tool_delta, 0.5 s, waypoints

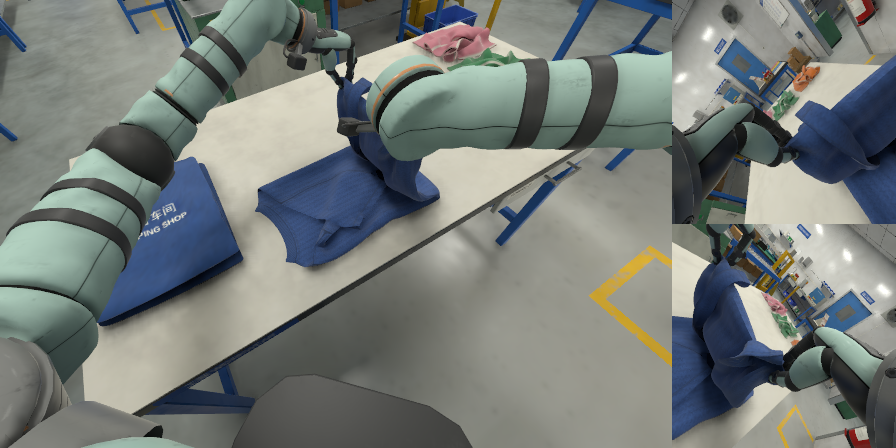R 119 307 364, 12 97 23, 45 -26 86, 4, tips 13 28 105, 14 45 106, 4 45 104. L 7 306 556, 22 97 13, -83 25 -49, 3, tips 12 -28 105, 18 -43 106, 4 -44 106. Base. Head 14 46. Camera 1308, -4 83 56, 100 4 0

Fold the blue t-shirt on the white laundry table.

R484524506500500500496t503520492i503485494m500496498 L501471507500500500497t503477491i498513494m500508496 B479520500
